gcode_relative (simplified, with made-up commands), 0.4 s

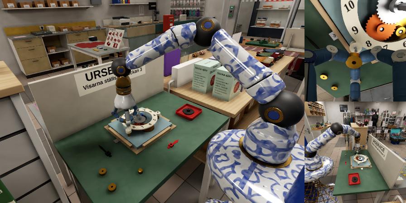R 533 242 98, -1 1 -100, -86 -51 0, 19, tips 0 -20 132, 15 8 132, -14 8 132. Base. Camera 11 580 549, 63 -60 -49, -70 -72 -2

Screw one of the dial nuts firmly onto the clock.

G91 G1 X-2.9 Y-2.8 Z-17.8 A-0.7 B-1.1 C0.1 S4.2
